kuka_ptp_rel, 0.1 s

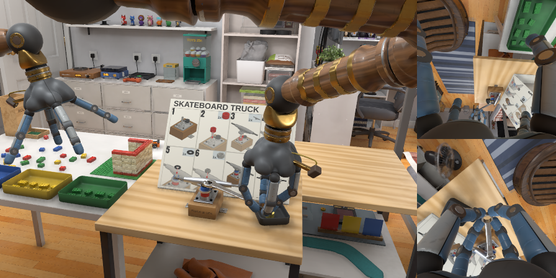R joints 81 86 -118 120 74 -63 -61, 503 -388 100, 4 8 -100, -23 97 7, 17, tips 0 -16 177, 18 -1 178, 4 21 179, -19 0 178. L joints 59 75 -99 133 74 -79 -53, 496 155 200, 4 -27 -96, 61 77 -19, 195, tips 0 110 179, 144 0 159, 0 -110 179, -146 0 158. Torso joints 405. Base. Camera -274 -456 543, 91 25 -34, 27 -96 2

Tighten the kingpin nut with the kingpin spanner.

R: PTP_REL {A1 -0.31, A2 -0.12, A3 0.06, A4 0.12, A5 -0.17, A6 -0.14, A7 0.48}
R: GRIP(2.5)
